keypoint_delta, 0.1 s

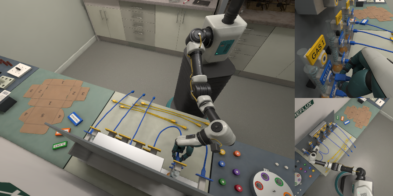R 114 655 117, -29 77 -57, -90 -2 44, 2, tips 12 35 124, 17 59 125, 7 45 63, -10 43 56, -22 42 51. Base. Camera 1679, -3 82 57, 100 4 0

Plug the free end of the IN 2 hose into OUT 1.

R505501494488500505497500503t507529488i504473486m500499501r500500500l500500500 B500500500
